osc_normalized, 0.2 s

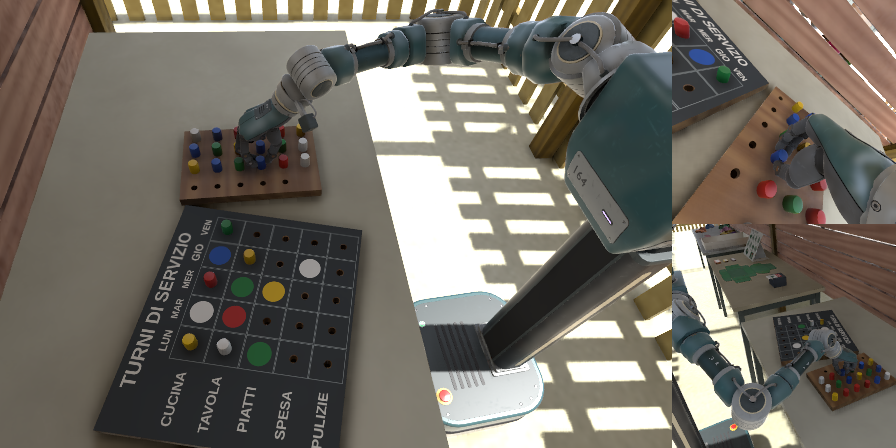R 571 -315 44, 0 1 -100, 100 -1 0, 12, tips 15 34 123, 23 62 125, 6 61 125, -10 40 58, -21 41 52. Base. Camera 574 315 715, -16 -55 -82, -98 18 7

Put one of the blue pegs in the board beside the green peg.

[0.000, 0.000, 0.056, 0.000, 0.000, 0.000, 0.99, 0.000, 0.000, 0.000, 0.000, 0.000, 0.000, 0.000, 0.000, 0.000, -0.006, 0.005, -0.005, -0.002, 0.006, -0.006, 0.000, 0.000, 0.000]
